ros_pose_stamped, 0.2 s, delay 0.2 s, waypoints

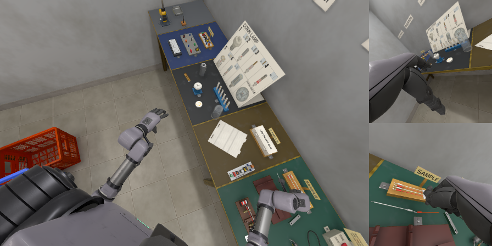R 428 -505 50, 12 -19 -98, 41 -89 22, 0, tips 40 76 96, 21 54 125, 5 40 64, -11 37 59, -27 36 54. L 379 290 160, 34 0 -94, -94 0 -34, 96, tips 15 12 123, 26 -105 124, 5 -106 125, -16 -106 122, -40 -102 103. Base. Camera 208 29 885, 31 19 -93, 52 -85 0
right_pose: {position: {x: 0.4281, y: -0.5050, z: 0.0496}, orientation: {x: 0.970, y: 0.215, z: 0.039, w: 0.105}}
right_gripper: {position: 0.0000}
right_thumb: {thumb_x: 0.0403, thumb_y: 0.0764, thumb_z: 0.0964}
right_index: {index_x: 0.0210, index_y: 0.0539, index_z: 0.1247}
right_middle: {middle_x: 0.0050, middle_y: 0.0402, middle_z: 0.0640}
right_ring: {ring_x: -0.0112, ring_y: 0.0372, ring_z: 0.0586}
right_little: {little_x: -0.0269, little_y: 0.0364, little_z: 0.0541}
left_pose: {position: {x: 0.3793, y: 0.2901, z: 0.1599}, orientation: {x: -0.695, y: 0.697, z: -0.123, w: 0.124}}
left_gripper: {position: 0.0960}
left_thumb: {thumb_x: 0.0151, thumb_y: 0.0120, thumb_z: 0.1231}
left_index: {index_x: 0.0259, index_y: -0.1055, index_z: 0.1244}
left_middle: {middle_x: 0.0050, middle_y: -0.1062, middle_z: 0.1253}
left_ring: {ring_x: -0.0161, ring_y: -0.1064, ring_z: 0.1217}
left_little: {little_x: -0.0397, little_y: -0.1020, little_z: 0.1032}
base: {forward: 0.0000, left: 0.0000, turn_left: 0.000}

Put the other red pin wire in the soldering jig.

right_pose: {position: {x: 0.4061, y: -0.5324, z: 0.0585}, orientation: {x: 0.979, y: 0.159, z: 0.048, w: 0.123}}
right_thumb: {thumb_x: 0.0403, thumb_y: 0.0763, thumb_z: 0.0965}
right_index: {index_x: 0.0210, index_y: 0.0544, index_z: 0.1252}
right_middle: {middle_x: 0.0050, middle_y: 0.0408, middle_z: 0.0647}
right_ring: {ring_x: -0.0113, ring_y: 0.0372, ring_z: 0.0585}
right_little: {little_x: -0.0270, little_y: 0.0366, little_z: 0.0542}
left_pose: {position: {x: 0.3796, y: 0.2904, z: 0.1600}, orientation: {x: -0.696, y: 0.697, z: -0.123, w: 0.124}}
left_thumb: {thumb_x: 0.0150, thumb_y: 0.0119, thumb_z: 0.1231}
left_index: {index_x: 0.0259, index_y: -0.1054, index_z: 0.1244}
base: {forward: -0.0001, left: 0.0000, turn_left: 0.000}
